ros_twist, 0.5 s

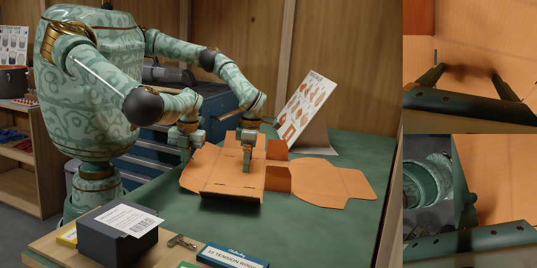R 356 -68 12, -4 2 -100, 100 -2 -4, 0. L 548 12 16, -1 -1 -100, 3 -100 1, 110. Base. Camera 636 -1110 450, -21 93 -29, 97 23 3

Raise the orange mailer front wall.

right_twist: {linear: {x: 0.003, y: -0.004, z: 0.005}, angular: {x: -0.04, y: -0.31, z: 0.12}}
right_gripper: {position: 0.000}
left_twist: {linear: {x: 0.015, y: 0.001, z: -0.020}, angular: {x: -0.01, y: 0.01, z: 0.05}}
left_gripper: {position: 0.110}
cmd_vel: {linear: {x: 0.000, y: 0.000}, angular: {z: 0.000}}
